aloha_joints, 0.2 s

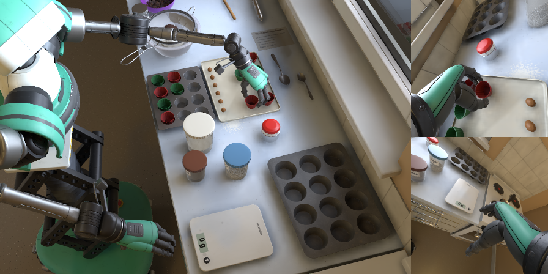R joints 27 146 -54 136 -44 13 163, 298 -435 193, 0 0 -100, 100 0 0, 96, tips 15 -12 123, 21 106 124, 4 106 125, -13 107 122, -28 104 102. L joints 65 18 -54 42 73 -55 -32, 668 134 36, 0 0 -100, -73 68 0, 43, tips 15 -17 125, 24 -75 125, 6 -75 125, -9 -40 66, -21 -39 60. Torso joints 351. Base. Camera 421 -931 1338, 4 58 -82, 99 -10 -2
[1.137, 0.315, -0.941, 0.740, 1.266, -0.964, -0.563, 0.45, 0.015, -0.017, 0.125, 0.024, -0.075, 0.125, 0.006, -0.075, 0.125, -0.009, -0.040, 0.066, -0.021, -0.039, 0.060, 0.477, 2.554, -0.945, 2.379, -0.771, 0.225, 2.845, 1.00, 0.015, -0.012, 0.123, 0.021, 0.106, 0.124, 0.004, 0.106, 0.125, -0.013, 0.107, 0.122, -0.028, 0.104, 0.102, 0.351, 0.000, 0.000, 0.000]

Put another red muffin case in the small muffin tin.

[1.145, 0.327, -0.940, 0.769, 1.260, -0.984, -0.541, 0.43, 0.015, -0.018, 0.125, 0.024, -0.075, 0.125, 0.006, -0.074, 0.125, -0.010, -0.040, 0.065, -0.021, -0.039, 0.059, 0.478, 2.554, -0.946, 2.380, -0.771, 0.225, 2.845, 1.00, 0.015, -0.012, 0.123, 0.021, 0.106, 0.124, 0.004, 0.106, 0.125, -0.013, 0.107, 0.122, -0.028, 0.104, 0.102, 0.351, 0.000, 0.000, 0.000]
